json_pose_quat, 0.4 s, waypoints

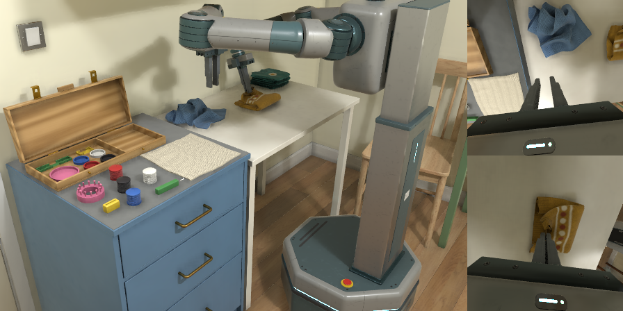R 647 -90 817, -36 0 -93, -93 4 36, 2. L 538 288 972, 0 1 -100, 0 -100 -1, 26. Base. Camera -596 1575 1548, 55 -69 -46, -78 -63 1
{"right": {"position": [0.647, -0.090, 0.817], "rotation": [0.131, 0.681, -0.709, -0.128], "gripper": 0.002}, "left": {"position": [0.538, 0.288, 0.972], "rotation": [0.003, -1.000, 0.002, -0.001], "gripper": 0.026}, "base": [0.000, 0.000, 0.000]}

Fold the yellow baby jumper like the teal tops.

{"right": {"position": [0.658, -0.088, 0.797], "rotation": [0.136, 0.680, -0.708, -0.132], "gripper": 0.000}, "left": {"position": [0.538, 0.287, 0.972]}}
